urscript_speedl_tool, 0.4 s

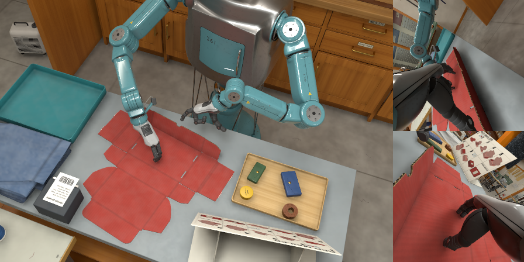R -132 1319 825, 0 100 -2, 51 -2 -86, 69, tips 16 5 124, 21 89 125, 4 89 125. L 59 1225 867, -4 95 -32, 95 -6 -30, 96, tips 16 36 106, 21 -130 107, 5 -40 64. Base. Camera 1337, 3 82 57, 100 -3 0

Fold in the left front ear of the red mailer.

speedl(in_tool([0.000, 0.000, 0.000, 0.00, 0.00, 0.00]), a=5) # right
rq_move(73) # right
set_thumb([0.000, 0.000, 0.000]) # right
set_index([0.000, 0.000, 0.000]) # right
set_middle([0.000, 0.000, 0.000]) # right
speedl(in_tool([0.007, 0.183, 0.016, 0.07, 0.08, -0.25]), a=5) # left
rq_move(0) # left
set_thumb([0.000, 0.000, 0.000]) # left
set_index([0.000, 0.000, 0.000]) # left
set_middle([0.000, 0.000, 0.000]) # left
set_base([0.000, 0.000, 0.000])
